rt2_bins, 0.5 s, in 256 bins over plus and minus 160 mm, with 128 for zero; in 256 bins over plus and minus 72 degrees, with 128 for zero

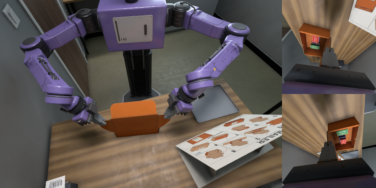R 579 -150 1018, 9 44 -89, -100 6 -7, 2. L 564 130 1017, 14 -43 -89, 98 16 7, 2. Base. Camera 839 37 1579, -57 -2 -82, 3 100 -5

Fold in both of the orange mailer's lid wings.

0 126 131 127 130 129 93 255 128 123 128 126 128 163 254 128 128 128
